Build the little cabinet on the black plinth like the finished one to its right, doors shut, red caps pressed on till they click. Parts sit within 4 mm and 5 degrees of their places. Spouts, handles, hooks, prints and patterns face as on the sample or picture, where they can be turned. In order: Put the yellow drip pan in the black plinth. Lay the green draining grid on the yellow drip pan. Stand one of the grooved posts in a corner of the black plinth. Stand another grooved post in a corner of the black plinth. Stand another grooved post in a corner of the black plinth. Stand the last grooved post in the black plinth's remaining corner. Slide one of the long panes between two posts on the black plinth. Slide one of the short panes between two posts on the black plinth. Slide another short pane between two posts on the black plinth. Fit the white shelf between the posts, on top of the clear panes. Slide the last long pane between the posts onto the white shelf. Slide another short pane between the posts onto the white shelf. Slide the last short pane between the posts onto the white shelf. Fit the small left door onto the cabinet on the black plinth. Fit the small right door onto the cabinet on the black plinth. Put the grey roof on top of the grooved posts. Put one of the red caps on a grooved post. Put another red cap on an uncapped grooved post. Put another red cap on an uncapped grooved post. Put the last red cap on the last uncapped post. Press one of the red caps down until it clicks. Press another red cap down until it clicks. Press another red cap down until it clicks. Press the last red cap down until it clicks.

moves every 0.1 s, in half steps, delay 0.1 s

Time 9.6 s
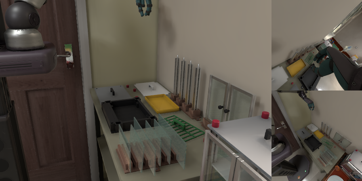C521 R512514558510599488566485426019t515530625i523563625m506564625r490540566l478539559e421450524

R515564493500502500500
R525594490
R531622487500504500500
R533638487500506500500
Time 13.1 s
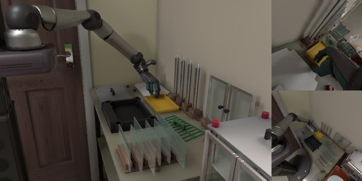C521 R525623553510599486556483419016t515531624i523562626m505562626r490540566l478539559e446520542

Rt503520494i499489495m500489494
Rt503521493i499489495m501490494
Rt503523490i499489495m501490493
Rt503524489
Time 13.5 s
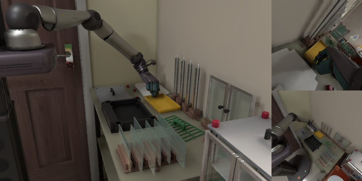C521 R525623554510599486556483419000t517540623i521554623m504551621r490540566l478539559e446520542

hold
hold
R498486498
R498472498
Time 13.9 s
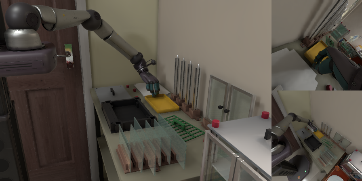C521 R525623554510599486556483419000t517541623i521555623m506551620r490540566l478539559e446520542

R498448498e498454504
R495428494500498498500e491432507
R487404489499498492500e473406513
R474388478499498486500
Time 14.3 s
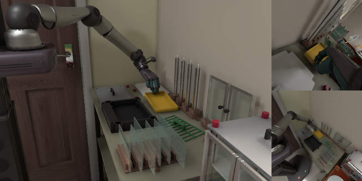C521 R525617554510599486556483419000t518541623i521556623m506551620r490540566l478539559e445514543

R450386465498498482500
R431396446498496480500
R409418432498496480500
R398440421498496480500
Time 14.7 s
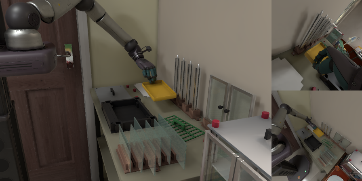C521 R520600549518597486555478420000t518541623i521556623m506551620r490540566l478539559e435495546

R391458414498496480500
R391472414498496480500
R406494425498498482500
R426514441499498486500
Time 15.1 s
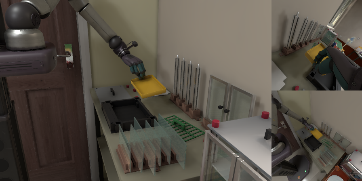C521 R504592537529595487555472421000t518541623i521556623m506551620r490540566l478539559e416484549

R452530460
R474534476
R489526487498500498500
hold
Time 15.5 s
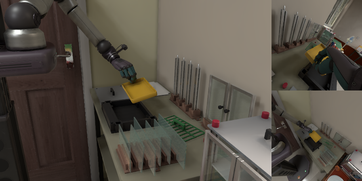C521 R495595530535593487554468422000t518541623i521556623m506551620r490540566l478539559e405487552

hold
R498500498
hold
hold
R498498498 B496498500
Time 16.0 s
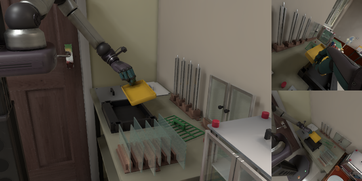C521 R495597529535592486554468422000t518541623i521556623m506551620r490540566l478539559e405489553

B485494500
B472489500
B465487500
B471489500
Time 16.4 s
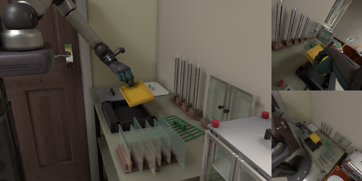C521 R490597526535593486554468422000t518541623i521556623m506551620r490540566l478539559e400489549

B485494500
hold
hold
hold
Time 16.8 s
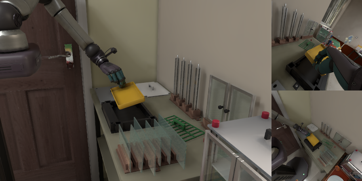C521 R482597520536592486554468422000t518541623i521556623m506551620r490540566l478539559e393489544

hold
hold
hold
hold
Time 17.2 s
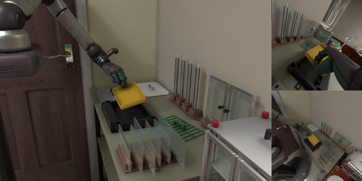C521 R483597521535592486554468422000t518541623i521556623m506551620r490540566l478539559e394489544

hold
R500510496502500500500
R499522494504498498500
R501540490506498497500
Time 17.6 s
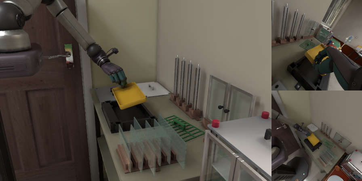C521 R483597521535593486554468422000t518541623i521556623m506551620r490540566l478539559e394489544

R503552490506496497500
R503556490506496497500
R501556494506496499500
R500554496
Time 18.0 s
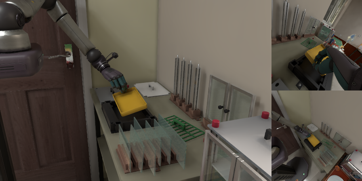C521 R484605520537592490555470422000t518541623i521556623m506551620r490540566l478539559e394496546

R498554496504496502500
R498552496504496502500e495554507
R498548496e489554507
R495534494506500501500e488538503
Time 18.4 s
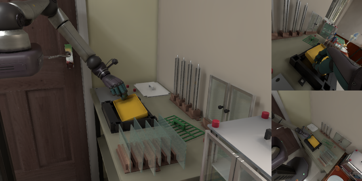C521 R484614519536593493556472422000t518541623i521556623m506551620r490540566l478539559e394504547

R493520493510502501500e492514503
R489510493512504503500e494500501
R489502493515504505500e498488500
R493504493517504510500e520478496
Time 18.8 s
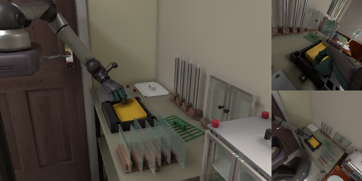C521 R483618519536593497556476421000t518541623i521556623m506551620r490540566l478539559e392509548

R497506490520502518500
R501510488523498526500
R503510486527496534500
R505512485530494537500
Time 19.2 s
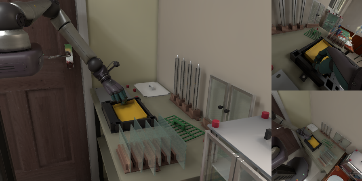C521 R483619519528596506557488419000t519541623i521556623m506551620r490540566l478539559e398504547

R507512485530494537500
R505508487523494530500
R503504492518494520500
R500500496511496513500
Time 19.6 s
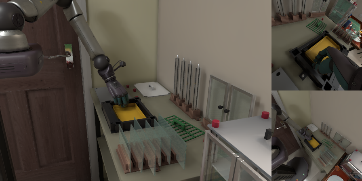C521 R484622518509597521559512420000t519541623i521555623m506551619r490540566l478539559e418492539

R500500498
hold
R498500498
hold
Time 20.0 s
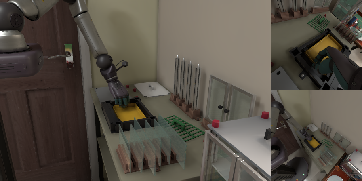C521 R484622518503597525560518422000t519540623i521554622m506551619r490540566l478539559e425489535

hold
Rt500512495i499495498m499495497
Rt499500500i500499500m500499500
Rt500498500i500502500m500502500
hold
R498500498
Rm500499500
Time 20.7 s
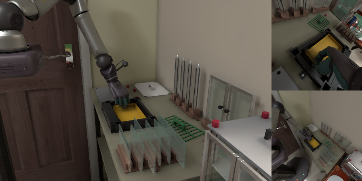C521 R484622518503597526560519422002t519538623i521557623m506552619r490540566l478539559e425488535

R500494498
R498482498
R498472500
R498466500i500499500
R498468500
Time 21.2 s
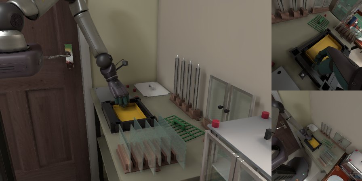C521 R484620518503597526560519422001t519538623i521557623m506552619r490540566l478539559e425487534

hold
hold
hold
hold
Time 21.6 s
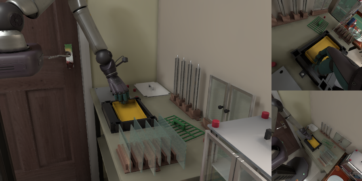C521 R484617518503597526560519422001t519538623i521557623m506551619r490540566l478539559e424483533

hold
hold
R500498498
R500498500
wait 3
R500504498
R500510498
R500518498
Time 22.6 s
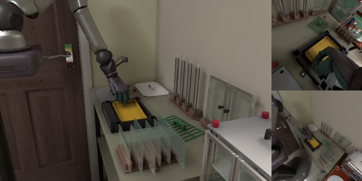C521 R484617519503597526560519422001t519538623i521557623m506551619r490540566l478539559e424483533

R500520498
R500520498t500501500
R498518498
R498512496
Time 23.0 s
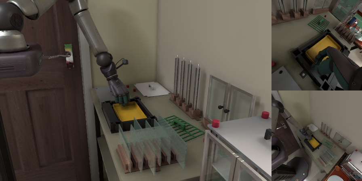C521 R484620519503597526560519422001t519538624i521557623m506551619r490540566l478539559e425486534

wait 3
Rt500499499i500502500m500502500
hold
hold
Rt499496500i500499500m500502501
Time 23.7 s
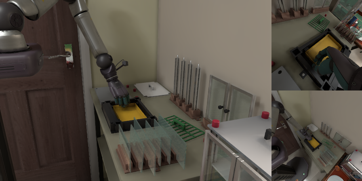C521 R484621518503597526560519422003t519537623i521558623m506553619r490540566l478539559e425488535

Rt498495501i501500501m500505503
Rt497495502i502502502m500507505
hold
R498490500t498496501i501502501
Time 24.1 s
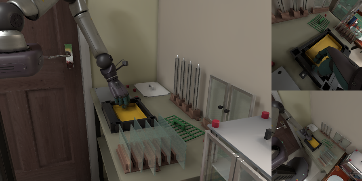C521 R484621518503597526560519422011t517534624i523560624m506559624r490540566l478539559e425488535

R498480502
R498472502
R498470502t500496501
R498478500
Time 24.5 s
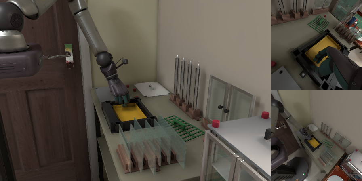C521 R484619519503597526560519422013t515533624i523561625m506560624r490540566l478539559e425486534

hold
Rt501496501
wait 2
R500498496496500500500t502496501
R501498492492502501500t502496500
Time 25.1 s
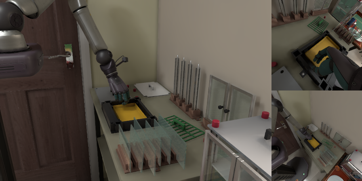C521 R484617519503597526560519422014t515532624i523561625m506560624r490540566l478539559e424483533

R506498481482506502500t502496500e506506499
R509498473472510503500e512512499
R513500465466512505500t500501500e518520498
R513506465464512505500t499502500i500501500m500501500e520528500
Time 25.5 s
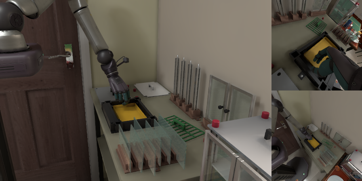C521 R485617517503598518558513420017t517528624i523561625m506560624r490540566l478539559e425484533

R509518473472510505500m500502500e518538504
R505530485482506504500t499501500m500502501e513544509
R500528498t499501500i500501501e505536510
R495518509e499522508
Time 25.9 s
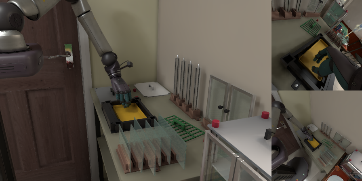C521 R486619512501600502553501415017t516530624i523562625m506562625r490540566l478539559e428489534

R494506517i500501500
R492500519
hold
R497496508
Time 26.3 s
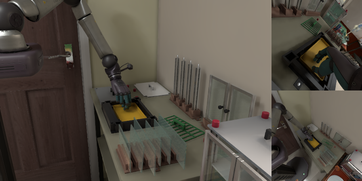C521 R486621514500600500552500415017t515531624i523563625m506563625r490540566l478539559e427491535

R498484498
R499470494
R501462490
R501466492
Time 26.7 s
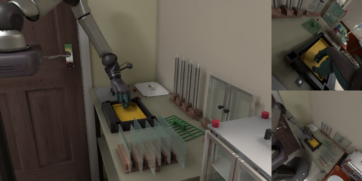C521 R485620515500600500553500415017t515531624i523563625m506563625r490540566l478539559e427490535

R501478492
R500488496
hold
hold
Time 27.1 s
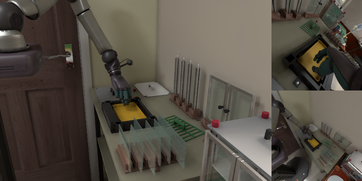C521 R486615514500600500553500415017t515531624i523563625m506563625r490540566l478539559e426486534

hold
R501498488500502500500
R506500475500506500500
R513500449500514500500
R521502426500520500500
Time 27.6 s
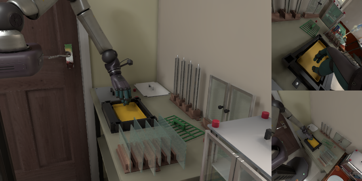C521 R486615513500600500552500414017t515531624i523563625m506563625r490540566l478539559e426486533

R527502403500526500500
R530504393500528500500e564504458
R530504393500528500500e564506456
R527508405500526500500
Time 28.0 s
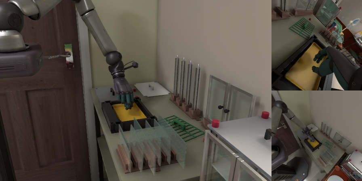C521 R490616500500600500541500409017t515531624i523563625m506563625r490540566l478539559e434487529

R519520430500520500500
R512532455
R507530471
R504518478
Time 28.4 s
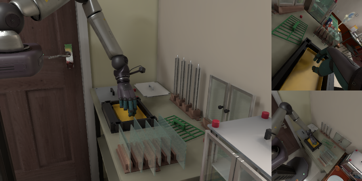C521 R494618488500600500530500405017t515531624i523563625m506563625r490540566l478539559e442489524

R504506482
R504500480
hold
R501496492
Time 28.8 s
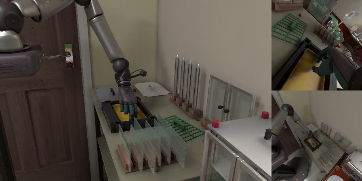C521 R495621485500600500529500404017t515531624i523563625m506563625r490540566l478539559e444492523

R498484498
R496470504
R496464504
R496466504
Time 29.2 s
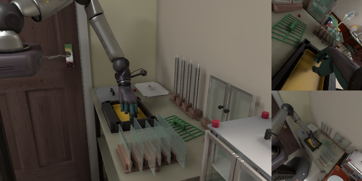C521 R495619484500600500529500404017t515531624i523563625m506563625r490540566l478539559e443490523

hold
R498488500
hold
hold
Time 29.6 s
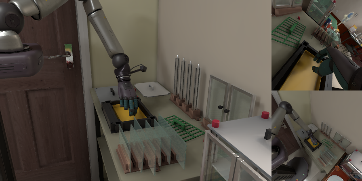C521 R495615485500600500529500404017t515531624i523563625m506563625r490540566l478539559e442487523

hold
R500488498500498500500t500496500i500503500m500504500
R504476496502494502500
R511464493506484501500
R519460490510474503500t500499500
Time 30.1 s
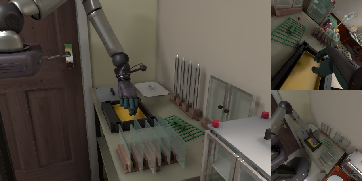C521 R495614485500600500530500405022t515528624i523565625m506566625r490540566l478539559e442485522

R531464487514464503500
R539472484518458502500
R544482482520454502500
R544490480522454500500
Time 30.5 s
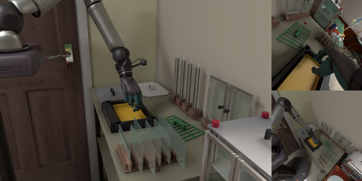C521 R499608484498600506545507411024t515527624i523566625m506566625r490540566l478539559e443478517

R546494480524454500500
R546496480526456498500
R548496479528456495500
R550496479526456494500
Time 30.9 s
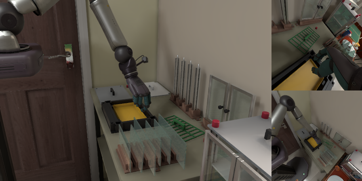C521 R506607482494598518566517427024t515527624i523566625m506566625r490540566l478539559e450474505

R550496479523454492500
R550496481521452490500
R550496481517452488500e540506396
R551496483513452487500e534512410
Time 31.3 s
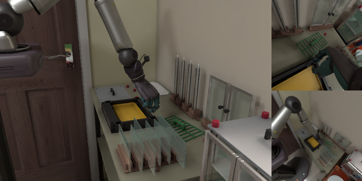C521 R514607479491595529582523448024t515527624i523566625m506566625r490540566l478539559e458472488

R549496483508452483500e526518433
R547496485502452484500e523522448
R545498486498452482500e519524464
R545498488494452482500
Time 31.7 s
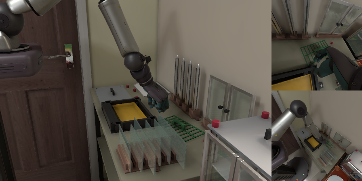C521 R522606477491594532594518473024t515527624i523566625m506566625r490540566l478539559e463474475

R545496486490452481500
R543496488486452481500
R543496488484454483500
R543496490482454484500
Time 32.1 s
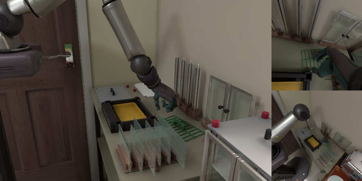C521 R530606475492597525600508498024t515527624i523566625m506566625r490540566l478539559e466478472

R543496490481456486500
R541496490481454486500
R541500490481454488500
R541506490481454490500
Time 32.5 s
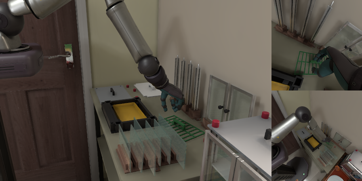C521 R537606473495599513597501523024t515527624i523566625m506566625r490540566l478539559e467481471

R539518488483456492500
R533528491485460493500
R524534494489470495500
R514534495494480497500
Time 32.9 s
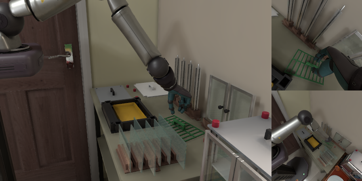C521 R544608471498600503589500546024t515527624i523566625m506566625r490540566l478539559e470487471

R504524498
R500514498
hold
hold
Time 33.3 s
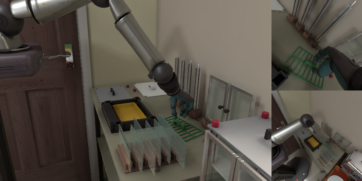C521 R546613470499600500584500554024t515527624i523566625m506566625r490540566l478539559e471493470

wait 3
R498498500
hold
hold
R502512502
R506526501498500498500
R506538501
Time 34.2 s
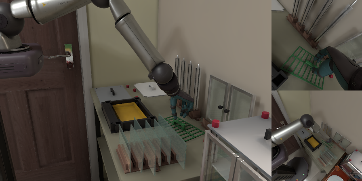C521 R546613471500600500584500554024t515527624i523566625m506566625r490540566l478539559e471493470

R504542500
R500530500
hold
R498504500
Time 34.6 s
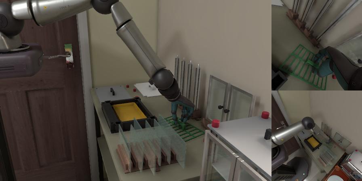C521 R547620471500600499584500554024t515527624i523566625m506566625r490540566l478539559e473499470

hold
hold
Rt501508500i498496500m498495500
Rt500508500
Rt500509500i499496500m499494500
